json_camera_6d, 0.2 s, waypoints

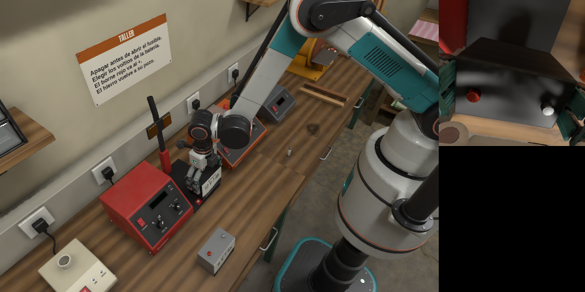R -51 115 1034, 0 70 72, 59 -58 56, 110. Camera 930, 0 -69 -72
{"arm": {"position": [-0.051, 0.115, 1.034], "rotation": [-0.806, -0.423, 0.415, 0.592, -0.581, 0.559], "gripper": 0.110}}

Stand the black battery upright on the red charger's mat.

{"arm": {"position": [-0.081, 0.104, 1.054], "rotation": [-0.805, -0.431, 0.409, 0.594, -0.579, 0.559], "gripper": 0.100}}
